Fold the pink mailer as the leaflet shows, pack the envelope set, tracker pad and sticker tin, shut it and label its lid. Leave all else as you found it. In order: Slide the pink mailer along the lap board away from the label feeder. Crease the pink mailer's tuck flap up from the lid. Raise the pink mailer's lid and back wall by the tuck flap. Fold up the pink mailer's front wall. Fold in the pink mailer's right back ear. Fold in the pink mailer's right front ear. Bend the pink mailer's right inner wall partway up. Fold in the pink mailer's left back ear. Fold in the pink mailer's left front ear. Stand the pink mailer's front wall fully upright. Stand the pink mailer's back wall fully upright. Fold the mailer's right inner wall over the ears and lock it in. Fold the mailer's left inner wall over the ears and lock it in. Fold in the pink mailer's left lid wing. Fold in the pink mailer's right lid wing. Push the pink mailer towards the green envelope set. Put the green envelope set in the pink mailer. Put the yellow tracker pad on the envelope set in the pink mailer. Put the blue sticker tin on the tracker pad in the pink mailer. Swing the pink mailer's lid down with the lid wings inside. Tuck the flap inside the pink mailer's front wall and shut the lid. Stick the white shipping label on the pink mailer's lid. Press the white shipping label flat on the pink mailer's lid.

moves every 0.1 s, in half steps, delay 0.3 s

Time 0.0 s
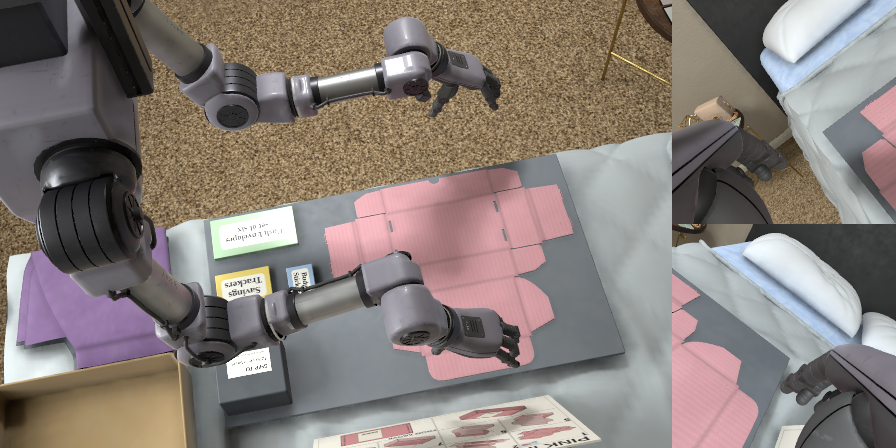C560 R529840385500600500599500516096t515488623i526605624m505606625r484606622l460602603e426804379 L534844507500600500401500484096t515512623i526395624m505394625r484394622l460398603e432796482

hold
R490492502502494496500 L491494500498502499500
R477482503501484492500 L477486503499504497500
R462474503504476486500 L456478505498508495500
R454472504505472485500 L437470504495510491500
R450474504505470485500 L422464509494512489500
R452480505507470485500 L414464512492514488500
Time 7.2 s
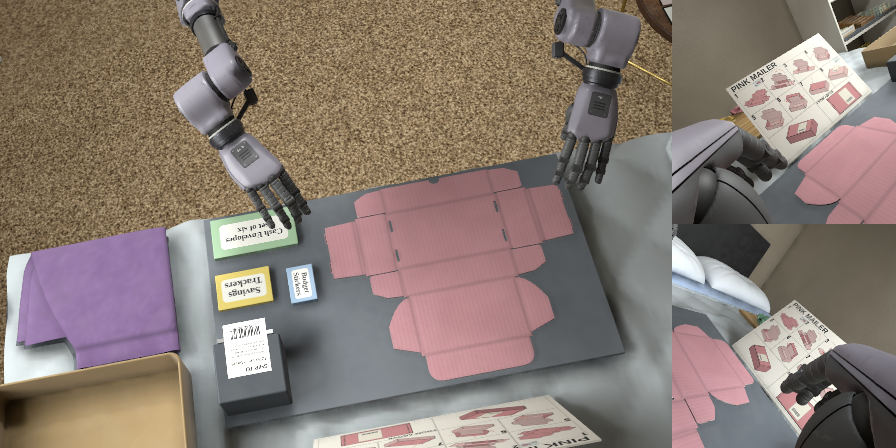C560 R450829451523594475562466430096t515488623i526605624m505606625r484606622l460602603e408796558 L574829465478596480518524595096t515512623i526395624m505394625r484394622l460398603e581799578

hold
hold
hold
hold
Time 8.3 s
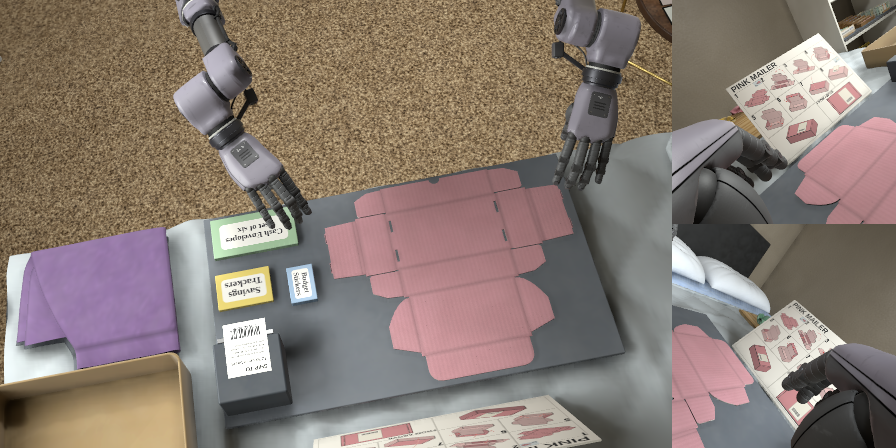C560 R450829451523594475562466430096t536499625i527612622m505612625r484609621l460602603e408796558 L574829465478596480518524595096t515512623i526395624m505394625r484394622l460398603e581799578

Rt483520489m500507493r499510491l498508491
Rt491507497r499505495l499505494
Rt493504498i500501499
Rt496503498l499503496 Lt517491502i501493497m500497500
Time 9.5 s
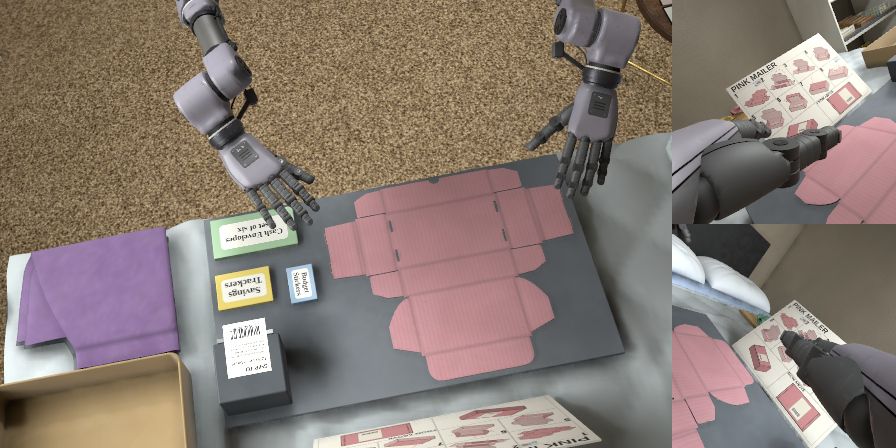C560 R450829451523594475562466430029t556604574i530643597m505654602r480645598l456619589e408796558 L574829465478596480518524595048t578419587i530360601m505353609r481366608l458387595e581799578

Rt496501500 Lt502503502i495548510m500546515r503533513l504516509
Rt499501500 Lt501503504i496545500m500557505r505551506l508537510
Lt503504503i497531492m500543494r504547495l509545501
Lt503503502m500521493r502526493l506530494
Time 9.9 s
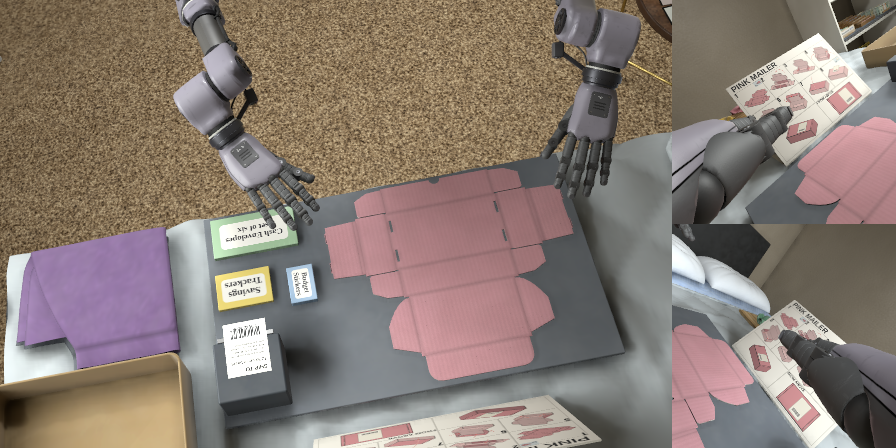C560 R450829451523594475562466430030t557604574i530643597m505654602r480645598l456620589e408796558 L574829465478596480518524595022t560399576i529370607m505354609r481362605l456381589e581799578

Lm500507496r501509496
Lr500503498l501504497
R502502500 L498500498m500501499r500502498l501503497
R510510504500498500500 L494504488502500502500
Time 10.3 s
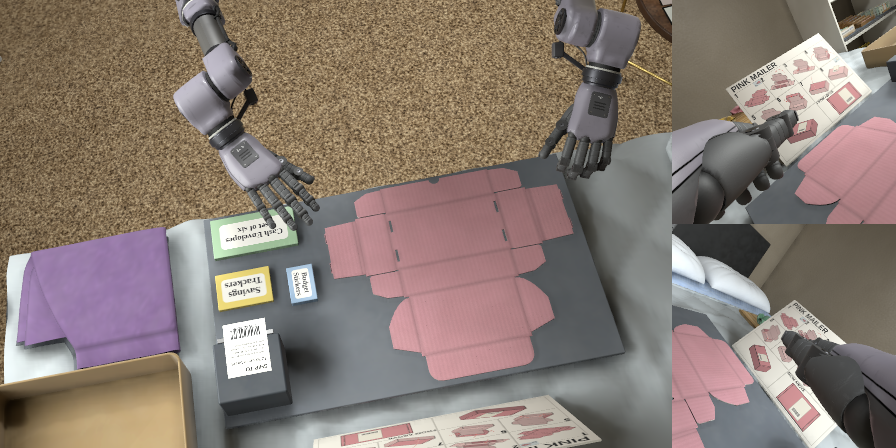C560 R450829451523594475562466430029t555604574i530643597m505654602r480645598l456620589e408796558 L574829465478596480518524595000t563403580i524418605m505413612r486418608l466427595e581799578

R520520511498496500500 L489510472506498504500
R532530517498494500500 L479516451510498506500
R541540521498490502500 L472522437512496506500
R555552526496488502500 L464528421514496508500
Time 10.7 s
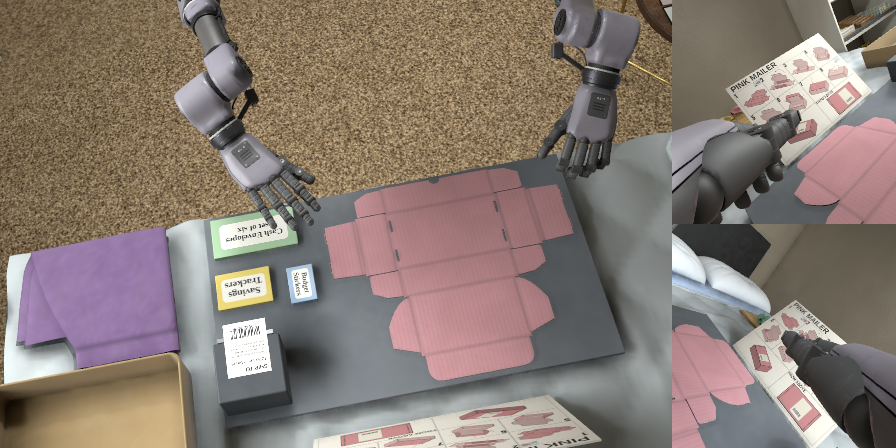C560 R451830451523594475563466430029t556604574i530643597m505654602r480645598l456620589e409796558 L574829465478596481518523596000t564404580i524420605m505416611r486421606l467432591e580800576

R567564532496486502500 L459532409518496511500
R573568536496484500500 L457532405518494511500
R571568536496484500500 L457532407518494511500
R569568536496484502500 L455532409518494511500
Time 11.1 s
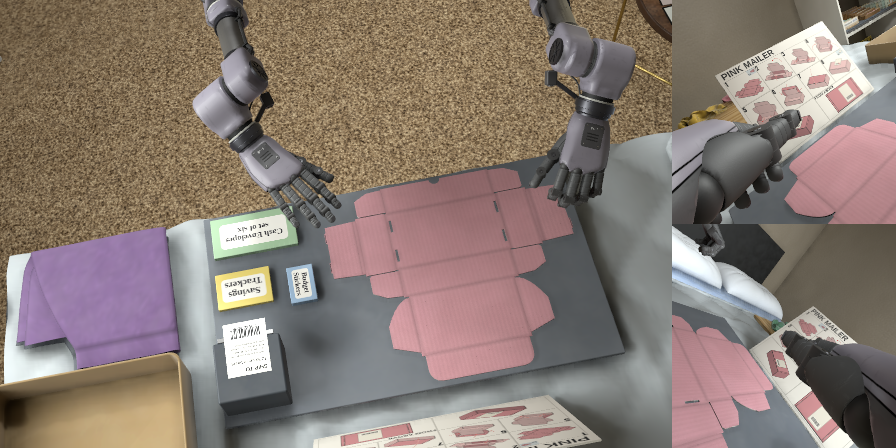C560 R459838455523594474568465435029t556604574i530643597m505654602r480645598l456620589e422800562 L568834452473596488514516598000t564404580i524420605m505416611r486421606l467432591e569805559

R571568536496486502500 L460530415516494508500
R569564534496486500500 L468524431512494504500
R563562534498486500500 L475518449510494502500
R547546525498490500500 L483514466506496502500
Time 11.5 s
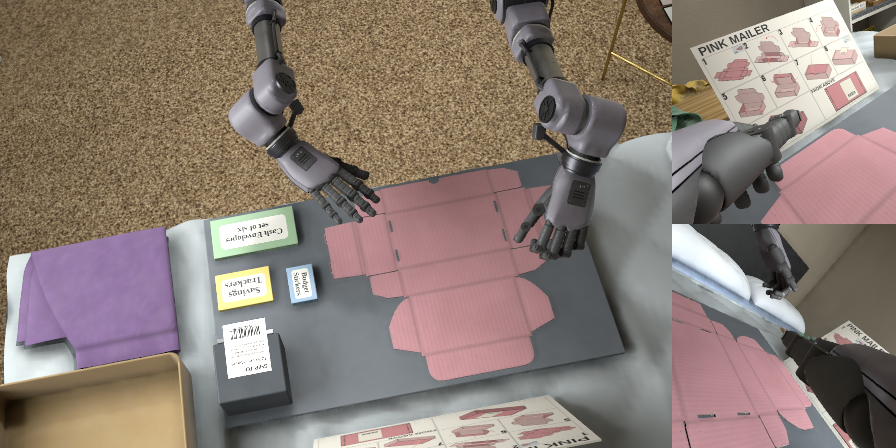C560 R474852463525593474575464444029t556604574i530643597m505654602r480645598l456620589e441802566 L558841433465594500510503599000t564404580i524420605m505416611r486421606l467432591e558803535

R534530517498492500500 L489510476504498502500
R522520511 L494506488
R516516508500496500500
R510510504 L500500500
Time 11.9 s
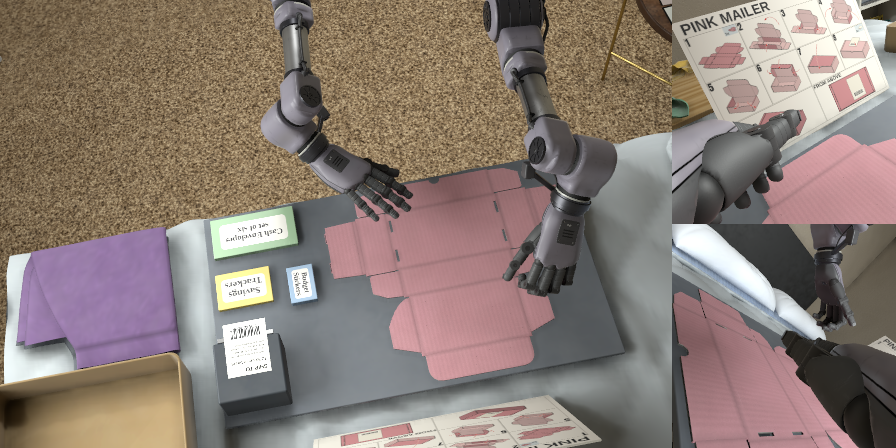C560 R487865470527593474580463452029t556604574i530643597m505654602r480645598l456620589e453802567 L553845421462592506507496600000t564404580i524420605m505416611r486421606l467432591e555798521

hold
hold
hold
hold
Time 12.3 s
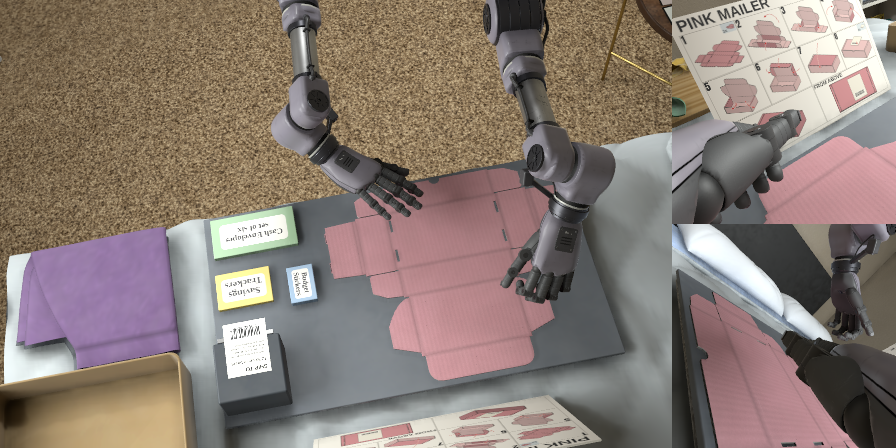C560 R491868472528592474581463455029t556604574i530643597m505654602r480645598l456620589e455802567 L552846420462592507506495600000t564404580i524420605m505416611r486421606l467432591e554797519

hold
R508514494504496502500 L498504496
R516528488508492504500 L496510492
R524544483512488506500 L496512488
R525554481512488508500 L496514488
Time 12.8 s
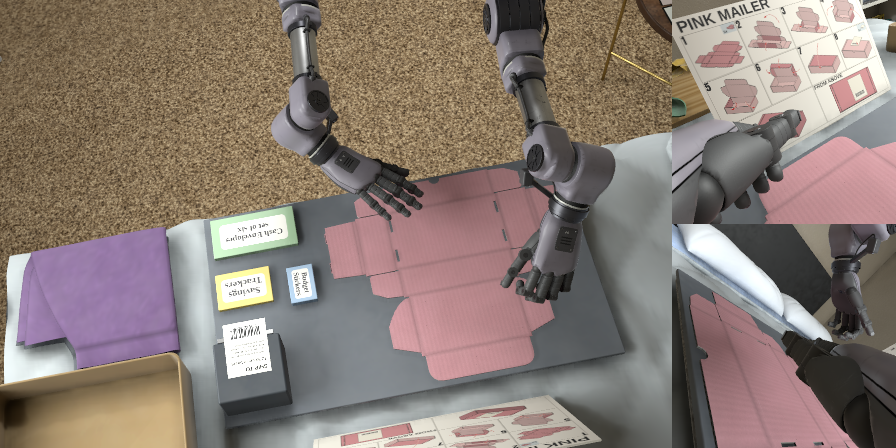C560 R491868471528593474581463455029t556604574i530643597m505654602r480645598l456620589e455802567 L552846420462592507506495600000t564404580i524420605m505416611r486421606l467432591e554797519

R516554486 L492518486
R506546496504498502500 L490524484
R498540504 L489528482
R498532506 L489532482
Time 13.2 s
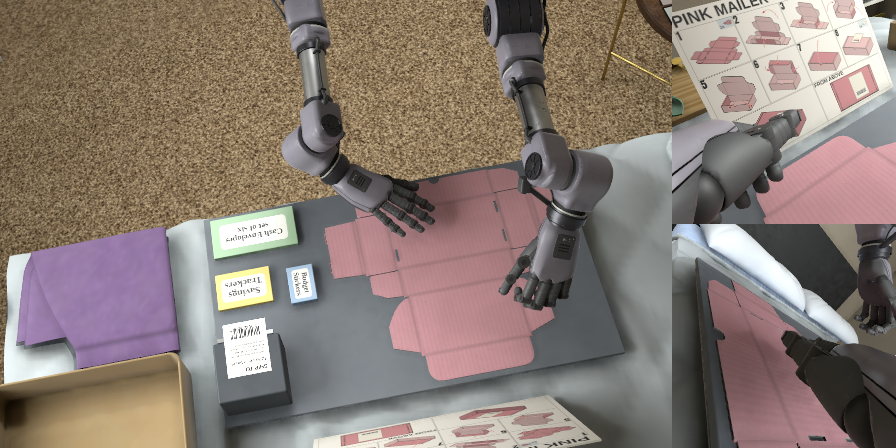C560 R496878468525595484586470459029t556604574i530643597m505654602r480645598l456620589e458804557 L551849417462592507506495600000t564404580i524420605m505416611r486421606l467432591e554796517

R497520524 L489534482
R493508548m500499500r500501499 L488536484
R490506568i500498502m500499501 L490534490
R488504574m500497503r500501499 L492534496500500500500
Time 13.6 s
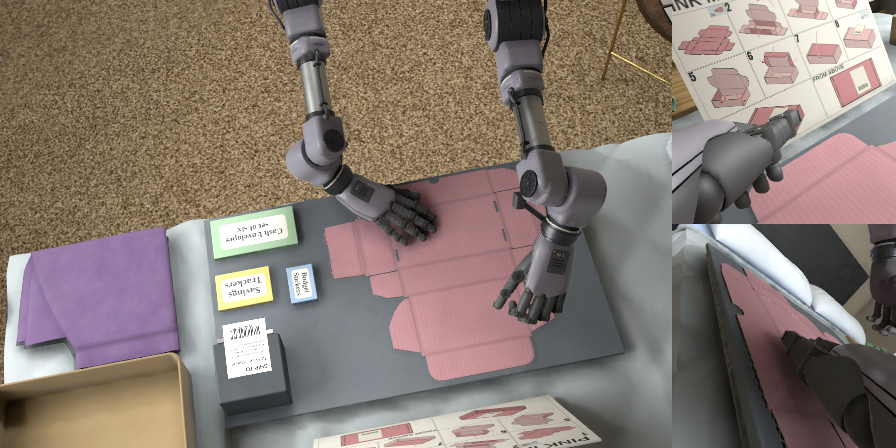C560 R496886469525595484586470459030t556604574i530644595m505655600r480645597l456620589e457805552 L549855413461592507506495600000t564404580i524420605m505416611r486421606l467432591e554793512

R488504568500498502500i500497503r500499501 L492532498
R488504564i500497504m500496504r500499500 L494532500
R490504554m500497504 L494528502
R493504540i500497504r500499501 L494524506
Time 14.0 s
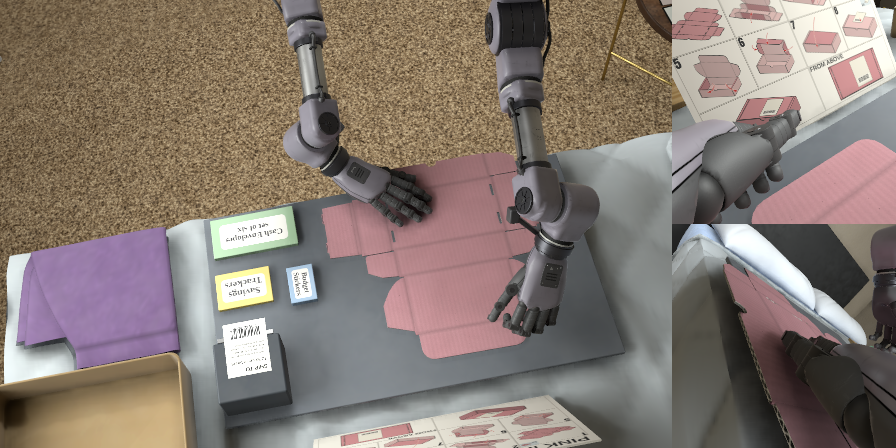C560 R494886481526595484586470459031t556604574i531645595m505656599r480647596l456620588e456803561 L547862411461592507507495600000t564404580i524420605m505416611r486421606l467432591e554790507

R495504522i499496504m500497504 L496518506
Rm500495506 L498512504
Ri499496505m500495506 L500506502
Rm500495506r500499501 L500502502
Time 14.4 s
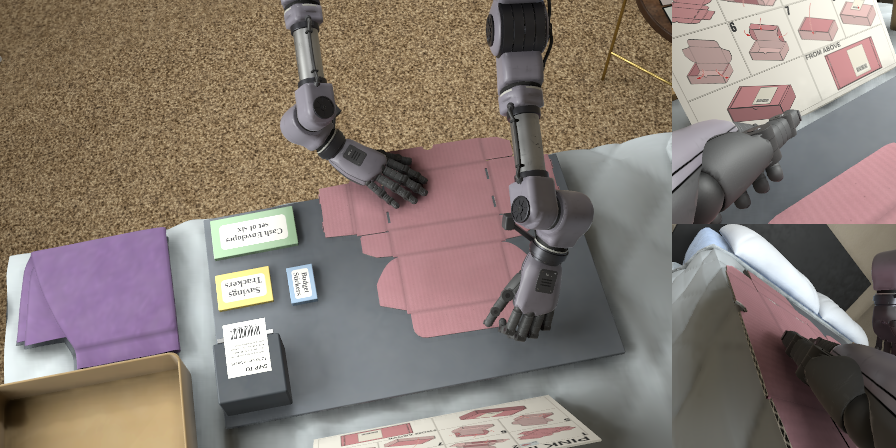C560 R492886490526595484586469459031t556604574i531645595m505656599r480646596l456620588e455801570 L545867412461592507507495600000t564404580i524420605m505416611r486421606l467432591e554788504

Ri499496505m500495506r500499501
Rm500494506
hold
R498510502492496500500m500494506
R500514500480494497500
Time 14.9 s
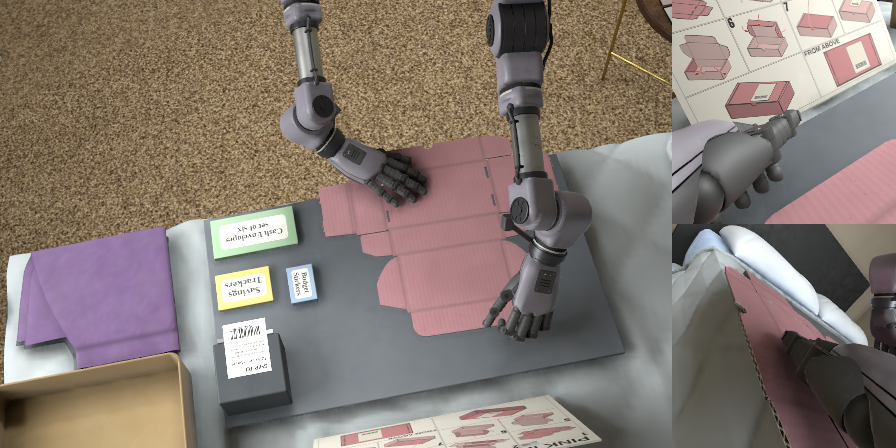C560 R493886490526595483586469459030t556604574i530644596m505655601r480645597l456620588e455801571 L545869412461592507507495600000t564404580i524420605m505416611r486421606l467432591e554788504

R500514498474492495500m500494506
R502514498472492493500m500495506
R502514496468492493500i499496504m500495505
R502512498468492493500m500497503 L498502500
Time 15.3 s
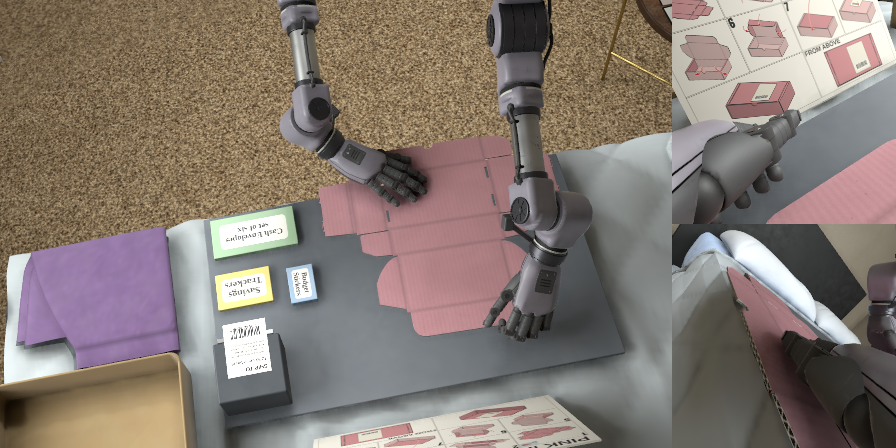C560 R493887489529593477586464463029t556604574i530644597m505653602r480644598l456620588e453801570 L545869412461592507507495600000t564404580i524420605m505416611r486421606l467432591e554788504

R500512500470494495500m500499501 L492512502500504500500
R500510500476496497500t502499501m500499501 L484522504500506500500
R500506500486498500500m500500501 L486520512500506500500
R500500504498498502500i500498502m500501500 L491508522
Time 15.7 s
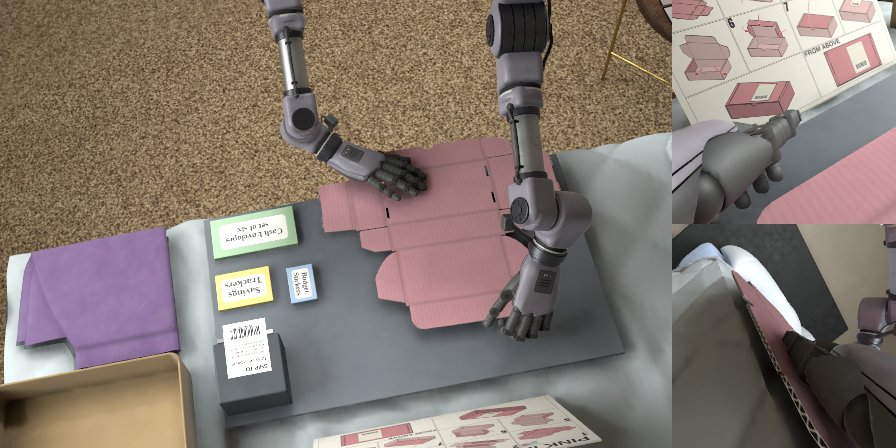C560 R494888487537584460584452476025t554605574i530642598m505649606r480644598l456620588e447802567 L545869412461592507507495600000t564404580i524420605m505416611r486421606l467432591e554788504

R500482508512502502500t503499500m500502499 L495502534
R502462506524508503500m500502497 L495498536
R504452488532510503500i500501499m500501499 L497498522
R509454464534508503500t499500500i500503498m500500499 L500498506
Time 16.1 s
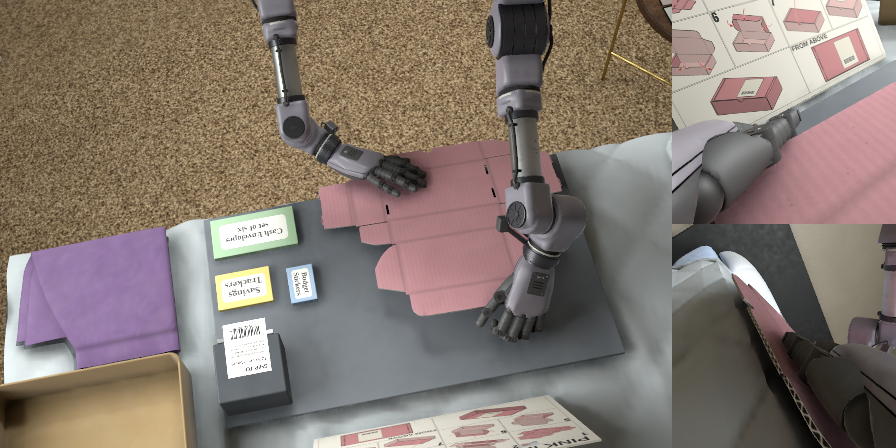C560 R494888486539579453583448481027t555604575i530641599m505651605r480644598l456620588e445803567 L543872415462592508510495599000t564404580i524420605m505416611r486421606l467432591e553790506

R512462432532508503500i500503497m500500499
R514470412530506503500m500502497 L500500498
R517480400526504501500
R519486398520504499500
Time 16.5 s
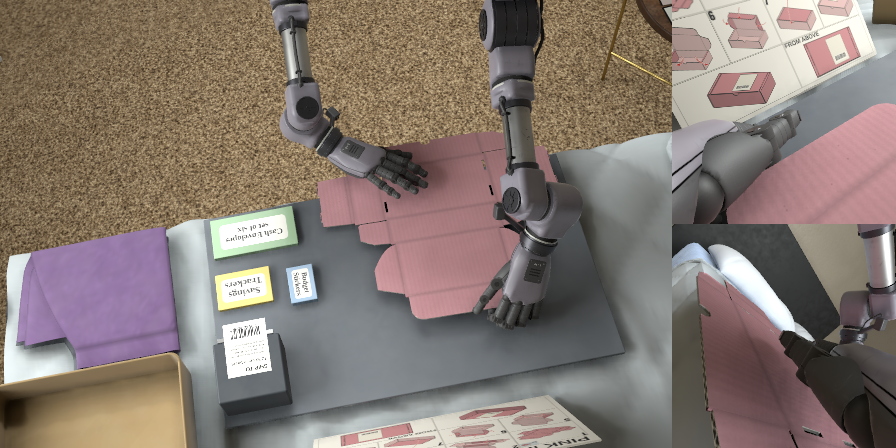C560 R495880485536588467583454467028t557603575i530642598m505651605r480644598l456620588e451801570 L542872419462592508510495599000t564404580i524420605m505416611r486421606l467432591e552792511

R525494399516504496500m500501499
R533502401512504496500
R539510407508504496500
R538518423506504496500
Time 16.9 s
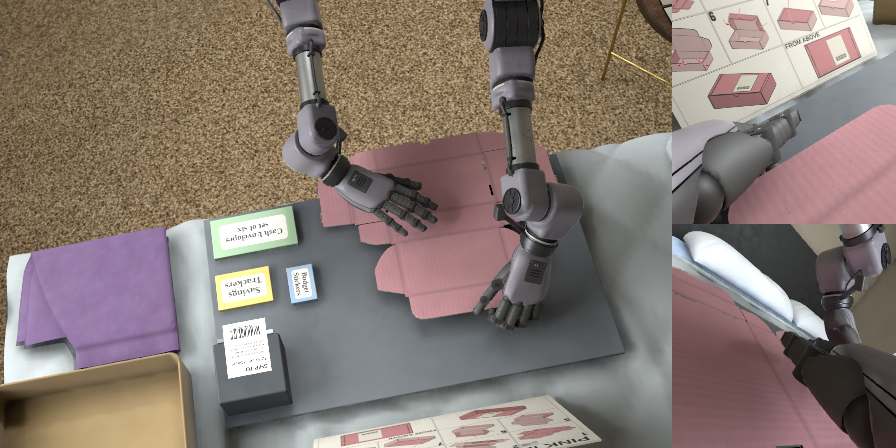C560 R498876465534592483581462456029t556603575i530643597m505653603r480644598l456621588e457805553 L542872419462592508510495599000t564404580i524420605m505416611r486421606l467432591e552792511

R527526453
R517534474
R506542490500500500500
R504546494l500501498
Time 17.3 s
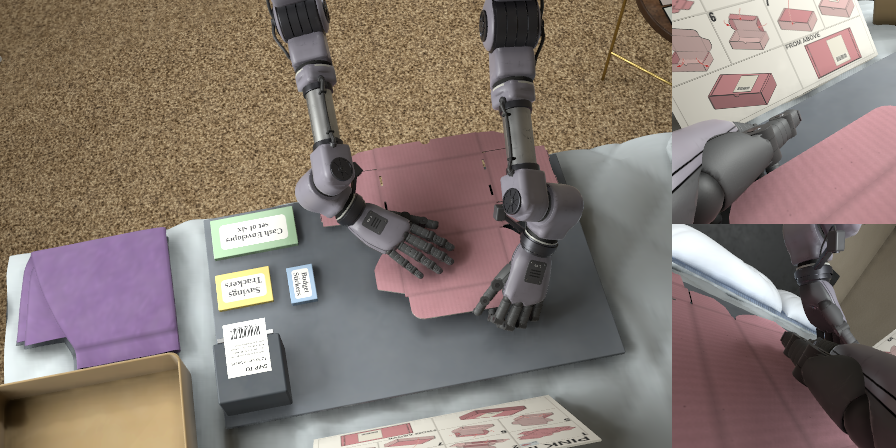C560 R506878447537592489579463451030t556603575i530643597m505653602r480644598l456621587e460804532 L542872418462592508510495599000t564404580i524420605m505416611r486421606l467432591e552792511

R500546496l500501498
R500544500l500501498 L498496500
R500532504m500498503l500500499 L492494508
Ri500499501m500497504l501497503 L488492518i500503498
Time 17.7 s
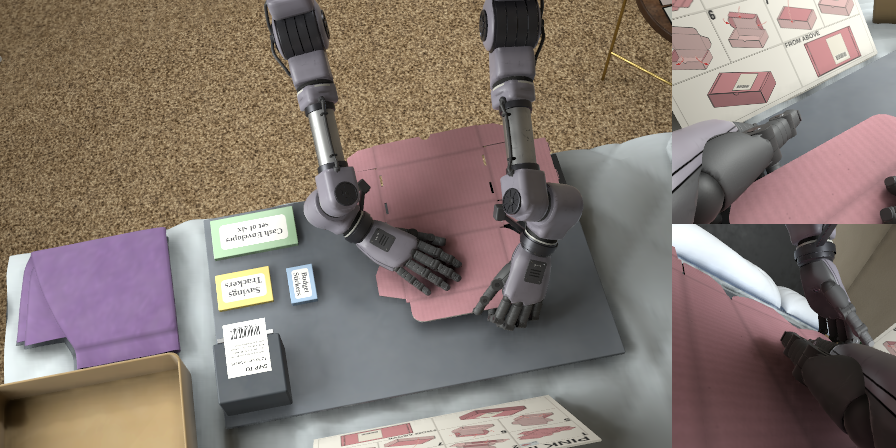C560 R508885443538592489578462451031t556603575i530643597m505655600r480646596l456622586e460802521 L542872419462592509510495599000t564404580i524418606m505416611r486421606l467432591e552792510

Rm500496505l501497503 L487490534496504502500
Ri500498503m500495505r500496505l501497502 L489492546494506502500i500505498
Ri500498503r501496506l501496503 L491496552494506502500i499506499
Rm500495505r501495506 L491504546i499509499
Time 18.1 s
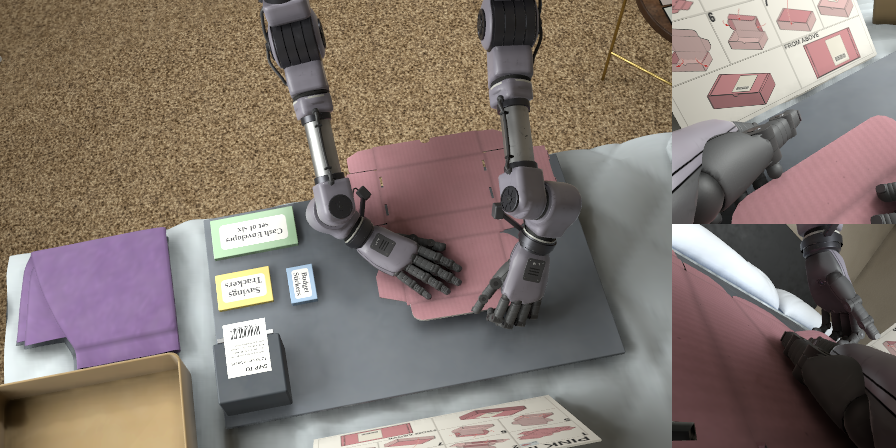C560 R509889442539591485578458453032t556603575i530645595m505656599r480648593l455625582e459800516 L542871420462592508510495599000t564404580i524416606m505416611r486421606l467432591e551793513

Ri500499501l501498501 L496514516504502500500
R498514506m500496505l500498500 L503522482508500500500i499509500
R502496500r501493508l501498501 L509520456506498498500i499508500
R504474496i500497503l501497503 L511520456506498498500
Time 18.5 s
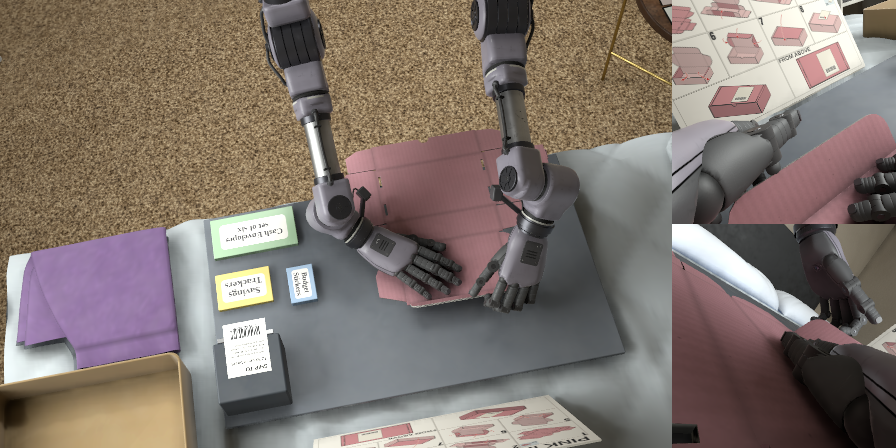C560 R509889442540590485578458453031t556603575i530645596m505655599r480648594l455624582e458800516 L541867425461592504512501599000t564404580i525415603m505416611r486421606l467432591e549798523

R504460498m500495506r501493508l501498504 L509514474i500503500
R498456502i500499500m500498502r501495505 Li500500501
R485464524502500504500i500501499m500501499r500502498l500499502 Li500496501
R471476547498498504500m500503497r500504495l500499502 Li500495501
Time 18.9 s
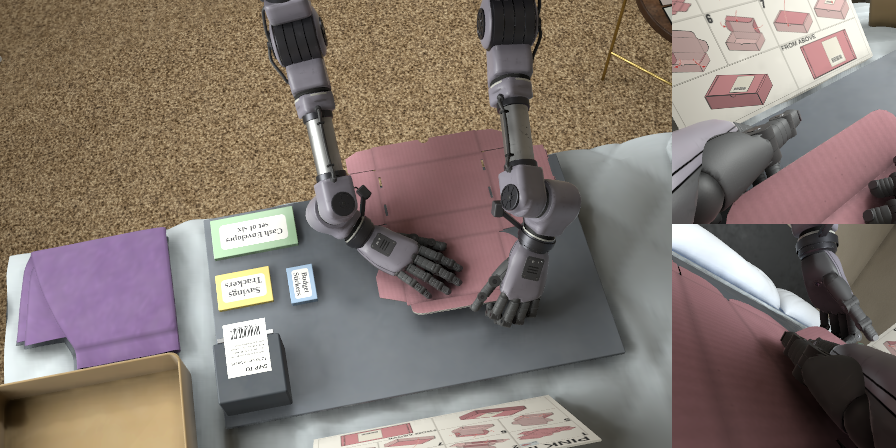C560 R509886442538591487578460452029t556603575i530643597m505653603r480644598l456622582e460801518 L542872419461592509511495599000t564404580i524424604m505416611r486421606l467432591e552793511

R460482571496498502500r500504495
R456486587496498502500l500500501 Li500498500
R459492601496498502500r500501499l500501499
R469498605496498502500
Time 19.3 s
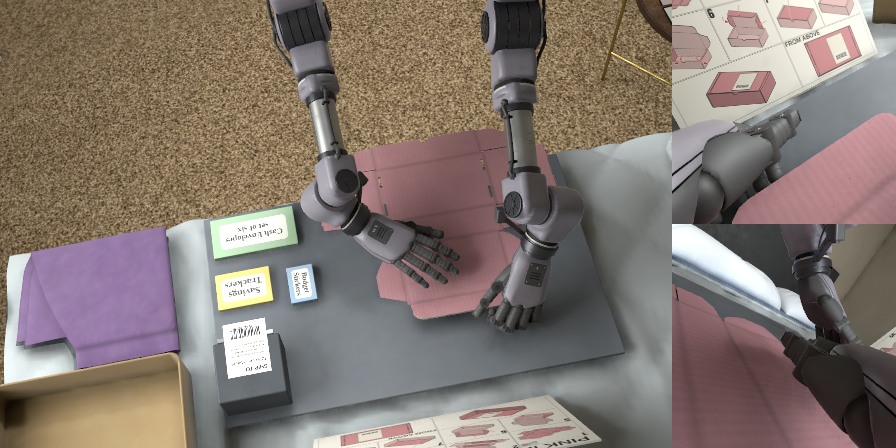C560 R506879446536592488579463452029t556603575i530643597m505652603r480642600l456621586e460804530 L542873418462592509511495599000t564404580i524422605m505416611r486421606l467432591e552791509

R479502607498500502500l500501499
R485506608500500504500
R487512608
R487516598502502504500
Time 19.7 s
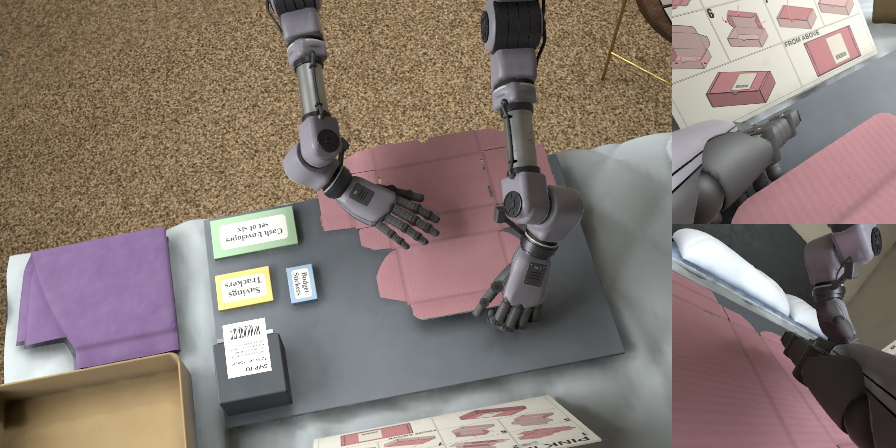C560 R498877465535593486580463454030t556603575i530643597m505654602r480644597l456621586e456805552 L542873418462592509511495599000t564404580i524420605m505416611r486421606l467432591e552791509

R490520568
R495524544
R498532516
R500540504
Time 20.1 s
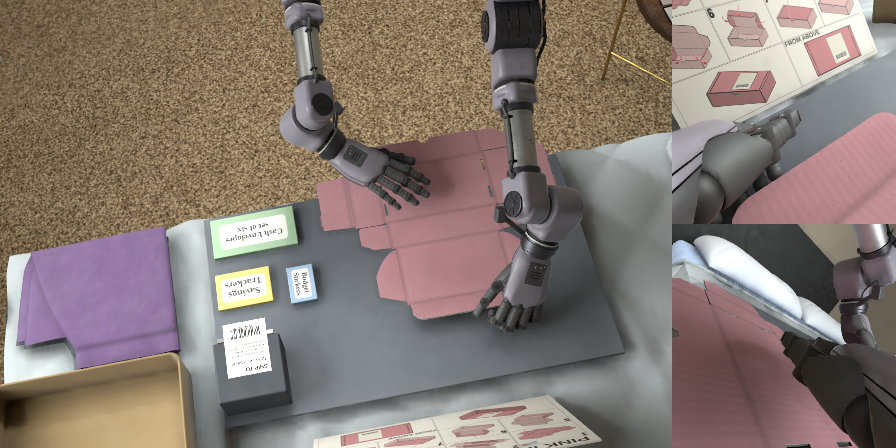C560 R495879487532594486581465453030t556603575i530643597m505654602r480644597l456622585e456801571 L542873418462592509511495599000t564404580i524420605m505416611r486421606l467432591e552791509

R500542496500500502500
R500538496
R500526500m500499501r500499502
Rr500497505
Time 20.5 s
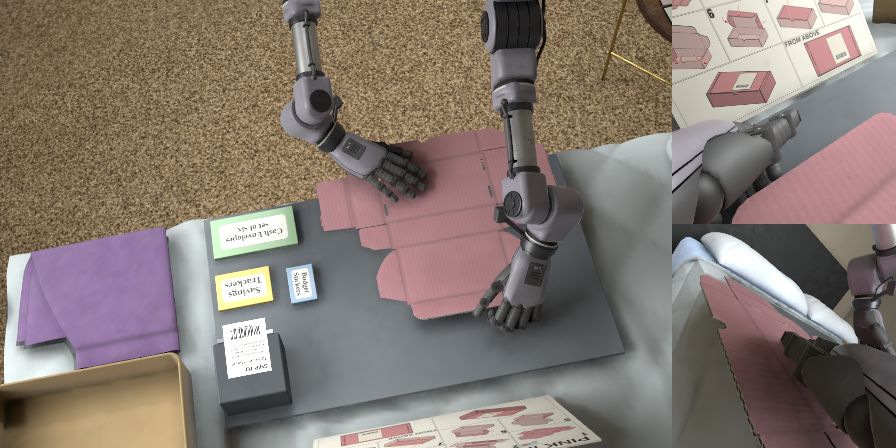C560 R494885493532594486581465453030t556603575i530643597m505654602r480644597l456622585e454800573 L542873418462592509510495599000t564404580i524420605m505416611r486421606l467432591e552791509

Rt499501500m500496505r501495506
Ri499496505m500495506r501494507
Rt500501500i499495506m500494507l501497503 L500500502
Rm500494508l501497504 L502500516500496500500
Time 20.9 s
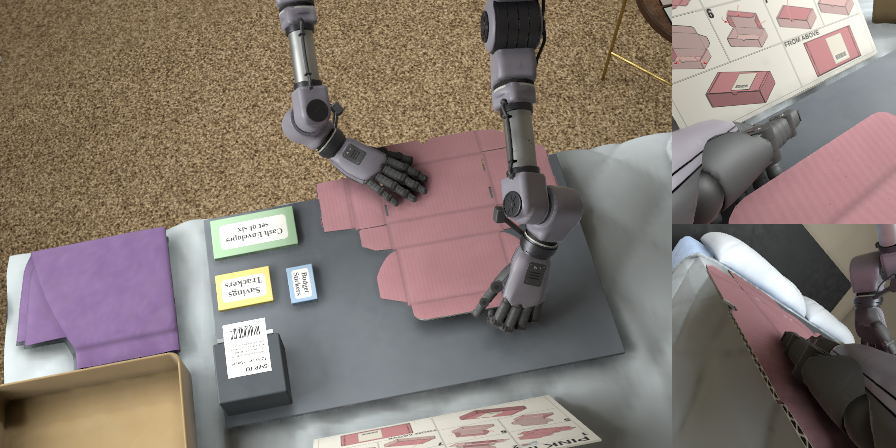C560 R494889492534593483580462454033t556604575i531646593m505658596r479649593l455624583e452801570 L542873418462592509510495599000t564404580i524420605m505416611r486421606l467432591e552791509

R498514502i499495507m500493508r501494507 L503496532
Rt498501500i499494507m500492509r501494507 L501486536
Rt501500500m500491509r501493508l501497504 L499466526500504500500
Ri499493508m500491509r501493508 L497440528500506500500
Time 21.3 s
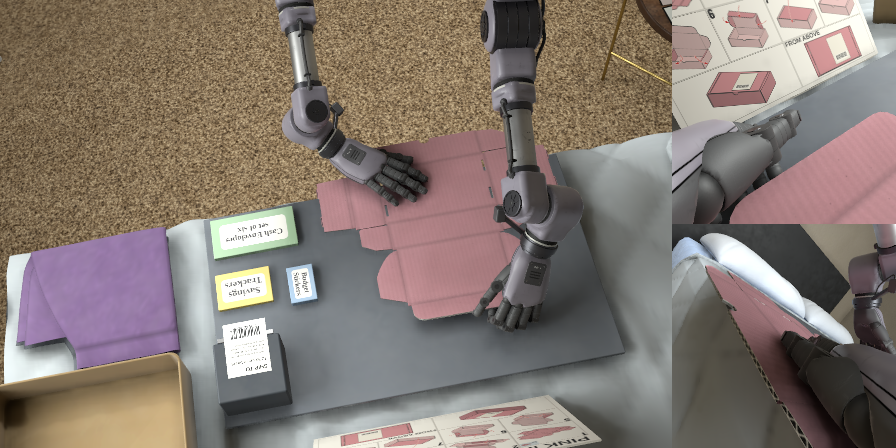C560 R495888492534592483580462454032t556604574i531646594m505657598r480648594l455623583e452801570 L542872419462592508509495599000t564404580i524420605m505416611r486421606l467432591e552792511

Rm500492509r501493508l501497504 L497422540498508500500
Ri499493508r501493508 L494414556494514502500
Rt499500500i499494507m500490511r501492509 L496414564492522502500
Rm500492510l501496504 L500426564490528500500
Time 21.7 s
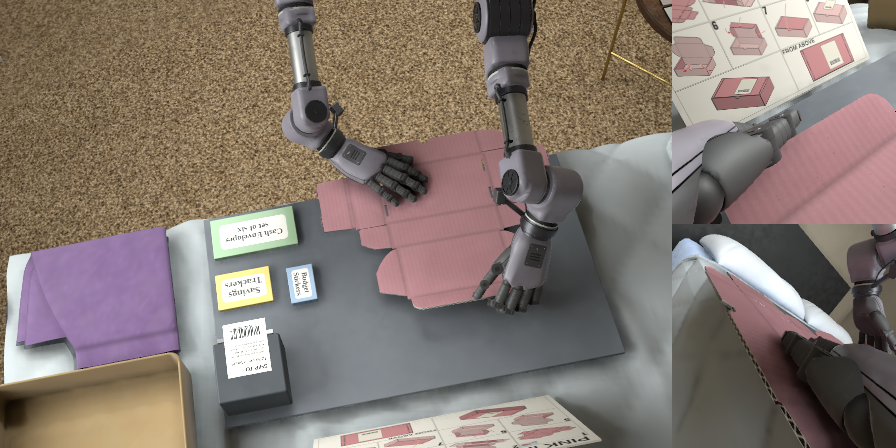C560 R495888491535592482580461455031t556604574i531645595m505655599r480647595l456623585e452801570 L543865425462592508511495599000t564404580i524419605m505416611r486421606l467432591e550798521

Ri499494507m500491510r501492509 L502436560488534498500i500503499
Ri499493507r501492509 L500444564488536498500i500504499
Rm500490510l501498502 L500444572490538500500
Rm500491509 L494450586490536502500i500505499
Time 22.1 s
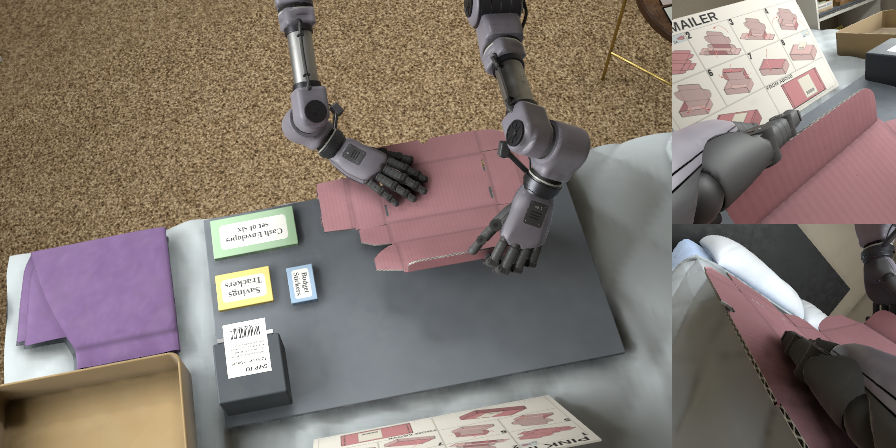C560 R495888491535592482580461455030t555604574i530644596m505655600r480646596l456622586e452801570 L542846438464593507526503596000t564404580i524417605m505416611r486421606l467432591e548803537

Rm500491509r501493507l500499501 L489456598490534504500
Rm500491510 L485470608492530504500
Rm500490510 L487482614492530504500i500503500
Ri499493507r501492508 L487494612490528504500
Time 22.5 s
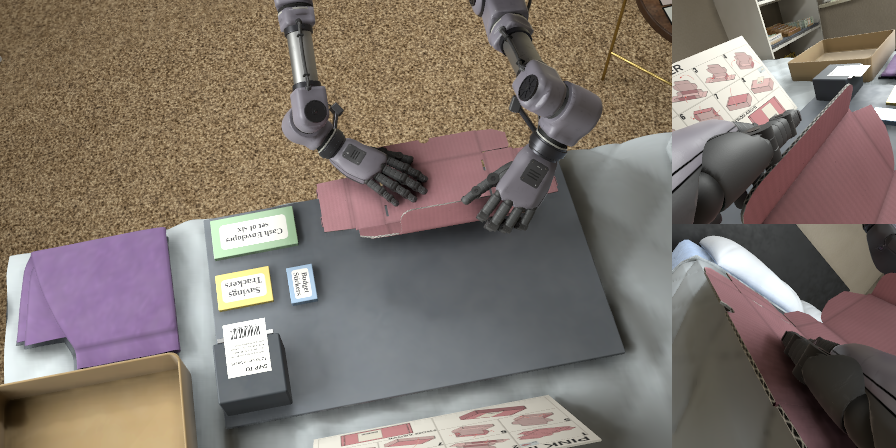C560 R495888491535592482580460455030t555604574i530643597m505654601r480645597l456621586e452801570 L542836451467594507547510588000t564404580i524419605m505416611r486421606l467432591e550805544

Rl500499501 L485502612488526502500
L485514614484522500500i500501501
Rm500490510r501492508 L483528614482520499500
Ri499493507 L485544606482518499500i500500501
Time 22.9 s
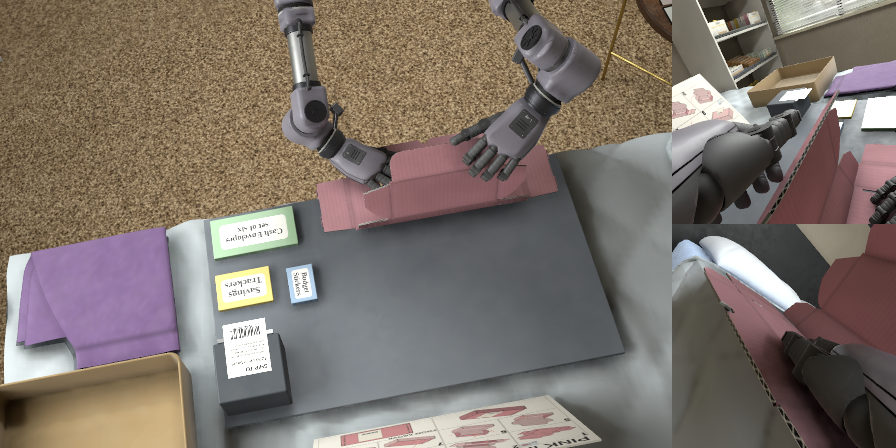C560 R495888491535592482580460455030t555604574i530643597m505654601r480645597l456621586e452801570 L539831473467594507563517575000t564404580i524421604m505416611r486421606l467432591e553805563

Rr501492509 L485556600484516500500
Rm500490511l500500501 L485566592486516502500i500498500
Ri499493508m500489511 L484572584486516502500
Rr501492508l500500501 L488562564490512502500
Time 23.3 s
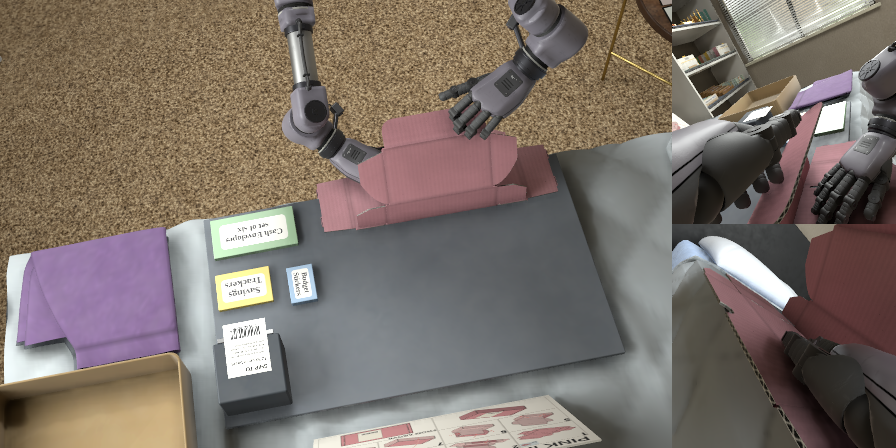C560 R495888491535592482580460455029t555604574i530643597m505654601r480645597l456621586e452801570 L536836496468595499574525563000t564404580i524422605m505416611r486421606l467432591e553800587

Ri499493508m500489511l501497503 L491540538494508502500
Rm500489511l500500499 L500506502500502500500m500501501
Ri499493507r501492508 L505474470508496500500
Rr501492508l500501498 L512446440514490500500
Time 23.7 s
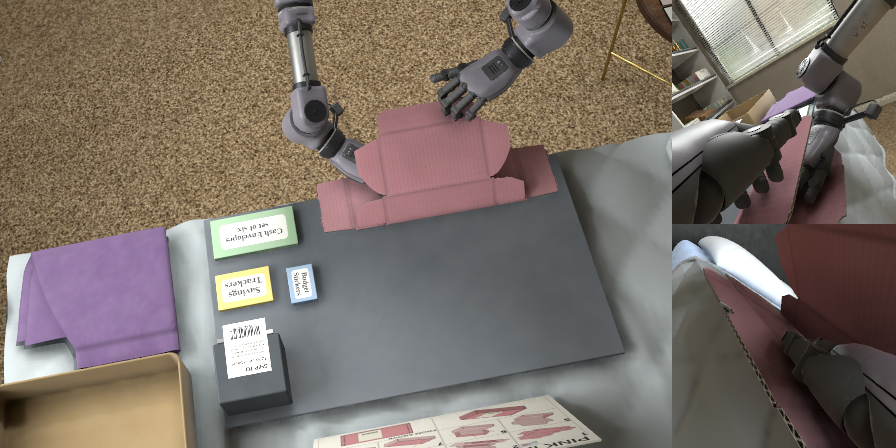C560 R495888491535592482580460455029t555604574i530643597m505654601r480645597l456622586e452801570 L533849512467594493579532552000t564404580i524420605m505416611r486421606l467432591e555793602

Rm500489511l500501498 L514434422516486500500
Rl500501497 L516434412514486498500
Rl500501497 L519438404514486498500
Rl500501497 L521454401510488498500
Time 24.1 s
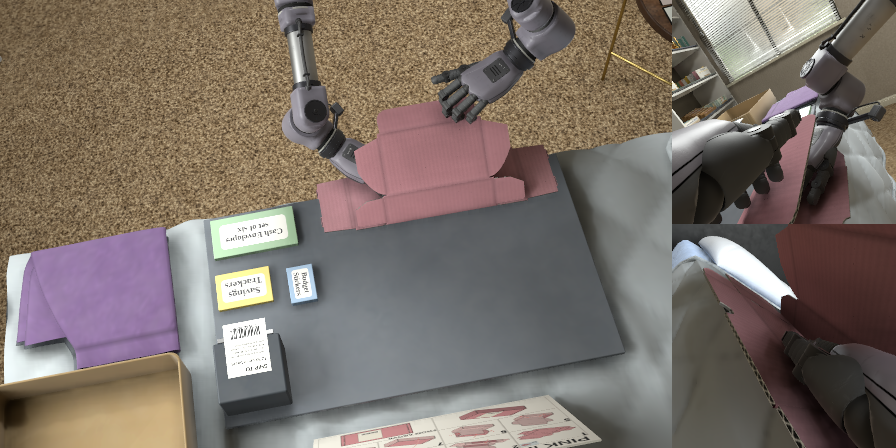C560 R495888491535592482580460455029t555604574i530643597m505654602r480645598l456621587e452801570 L534845508467594496578530555000t564404580i524420605m505416611r486422606l467432591e556795598

Rl500501497 L523472397506488496500m500500499
Ri499494506l500501496 L525482395502490496500
Rl500502495 L525486397500490496500
L523490407500490496500
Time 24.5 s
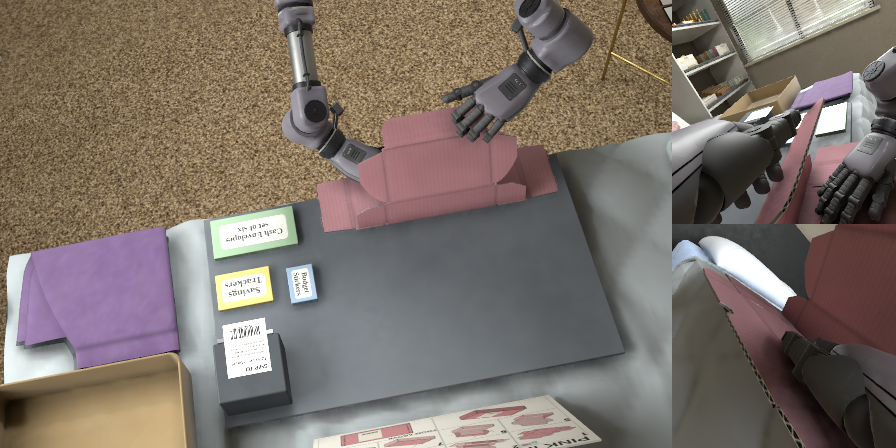C560 R495888491535592482580460455029t555604574i530643597m505654602r480645598l456621587e452801570 L538833488467595502573524565000t564404580i524420605m505416612r486422606l467432591e556803579

Rm500488511l500500501 L518496424498492496500
Rl500498503 L514498446
R496516506l500498503 L511498468
R496498500510500510500m500488512l500500501 L518494483500502500500
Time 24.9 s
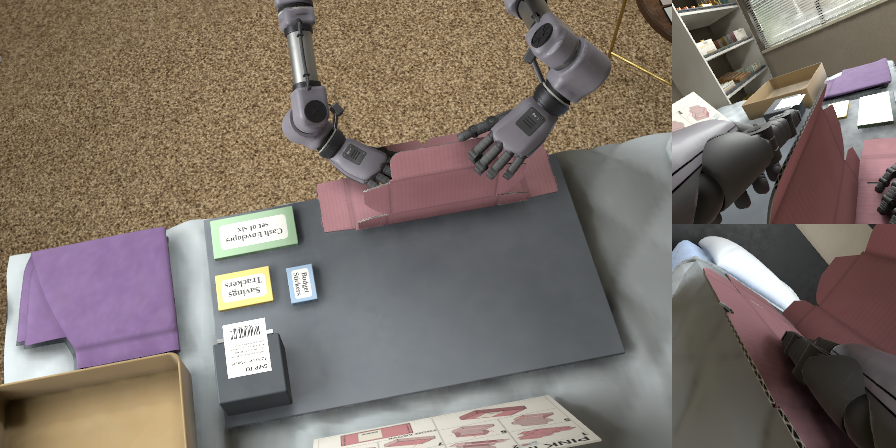C560 R495888491535592482580460455029t555604574i530643597m505654601r480645597l456623583e452801570 L543830467470595501568521570000t564404580i524420605m505416611r486422606l467432591e559806558

R498478494510498510500m500488512 L534488491502508498500
R500464492508494508500i499495505m500489510 L558482494502516496500
R502458494504490504500i500501500m500492507r501496504 L574482496502522496500
R506466504494484498500i501505495m500501499r499505495 L582492500498524492500
